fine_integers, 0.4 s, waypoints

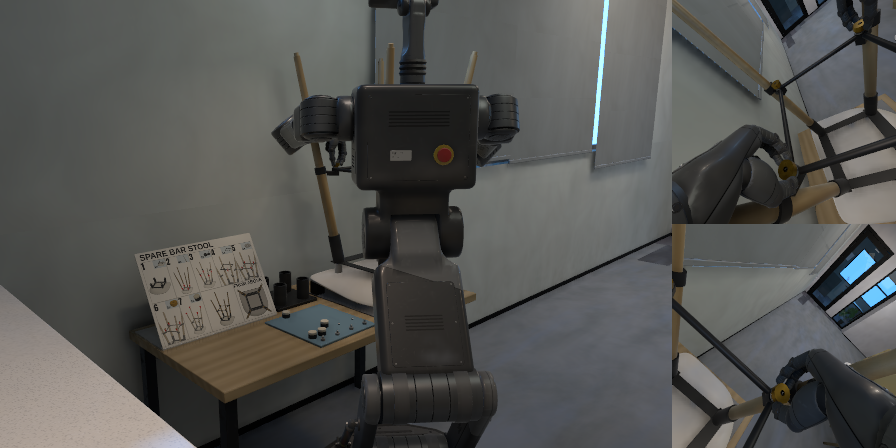R 654 -199 1047, 0 -3 -100, 74 -67 2, 23, tips 13 30 124, 24 68 125, 6 68 125, -10 40 62, -21 39 56. L 686 145 1047, 0 3 -100, -80 60 2, 24, tips 17 -30 124, 24 -68 125, 6 -69 125, -9 -40 61, -21 -39 55. Base. Camera -1428 278 1266, 98 -6 -21, -6 -100 0
65382,-19853,104731,28448,12596,-220,2350,1322,2972,12393,2392,6818,12543,582,6826,12533,-993,3987,6205,-2132,3929,5551,68601,14464,104728,-14047,27949,500,2392,1717,-2959,12410,2383,-6846,12511,580,-6855,12495,-939,-4006,6137,-2116,-3935,5496,0,0,0

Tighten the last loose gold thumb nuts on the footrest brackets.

65367,-19938,104744,22020,22110,-460,2713,1342,2775,12332,2389,7004,12494,592,7014,12430,-1016,4012,6158,-2131,3934,5643,68511,14318,104707,-23203,20829,451,2661,1690,-2918,12300,2381,-7033,12509,589,-7022,12489,-945,-4017,6220,-2036,-3909,5584,1,3,6
